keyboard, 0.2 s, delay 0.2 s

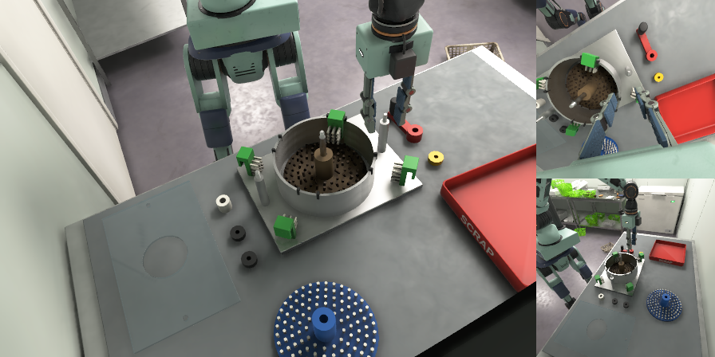R 128 563 536, 1 100 0, 98 -1 21, 42. Base. Camera 1578, -12 80 59, 99 14 0

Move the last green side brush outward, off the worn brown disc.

> a29 f6 w26 q20
